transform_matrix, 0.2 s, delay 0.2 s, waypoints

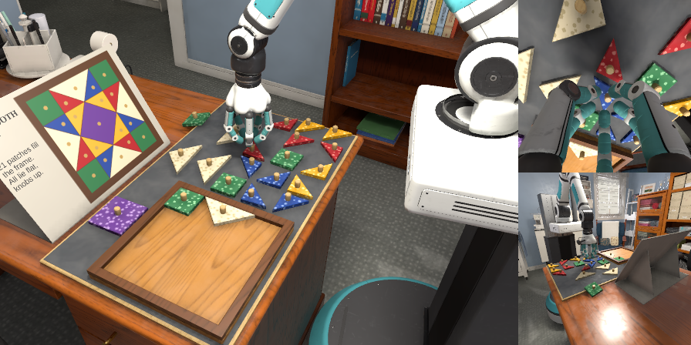R 532 -80 93, 0 1 -100, -83 55 0, 27, tips 0 -22 147, 21 -7 147, 13 17 147, -13 18 146, -21 -7 147. Base. Camera 241 770 704, 23 -74 -63, -95 -30 1
matrix: -0.553 -0.833 0.001 0.532 -0.833 0.553 0.006 -0.080 -0.005 0.002 -1.000 0.093; gripper: 0.027; thumb: 0.000 -0.022 0.147; index: 0.021 -0.007 0.147; middle: 0.013 0.017 0.147; ring: -0.013 0.018 0.146; little: -0.021 -0.007 0.147
base: 0.000 0.000 0.000

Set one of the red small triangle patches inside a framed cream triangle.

matrix: -0.610 -0.792 -0.004 0.534 -0.792 0.610 -0.002 -0.115 0.004 0.002 -1.000 0.084; gripper: 0.028
base: 0.000 0.000 -0.001
